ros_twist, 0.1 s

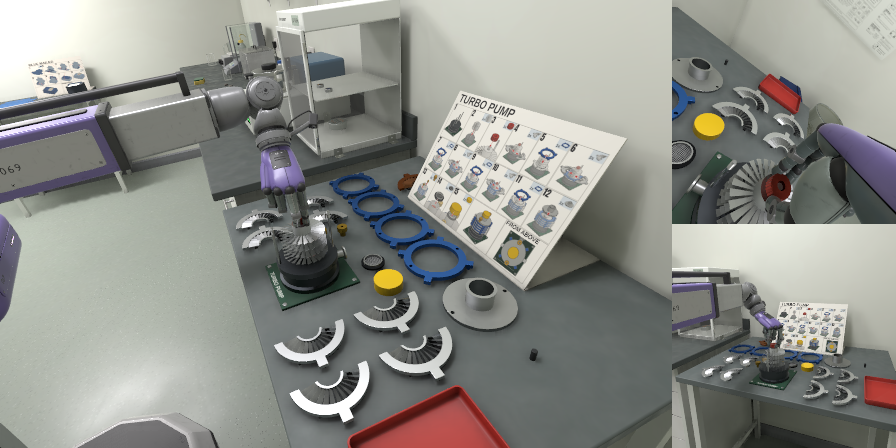R 640 -191 151, 1 0 -100, -31 -95 -1, 20, tips 15 29 122, 24 64 123, 6 64 122, -8 28 65, -17 31 57. Base. Camera 401 -760 516, 41 73 -54, 83 -54 -11

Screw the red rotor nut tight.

twist: {linear: {x: 0.000, y: 0.000, z: 0.000}, angular: {x: 0.02, y: -0.01, z: -1.19}}
gripper: {position: 0.021}
thumb: {thumb_x: -0.005, thumb_y: -0.035, thumb_z: 0.010}
index: {index_x: 0.005, index_y: 0.025, index_z: 0.006}
middle: {middle_x: 0.000, middle_y: 0.014, middle_z: 0.005}
ring: {ring_x: 0.000, ring_y: 0.000, ring_z: 0.000}
little: {little_x: 0.000, little_y: 0.000, little_z: 0.000}
cmd_vel: {linear: {x: 0.000, y: 0.000}, angular: {z: 0.00}}
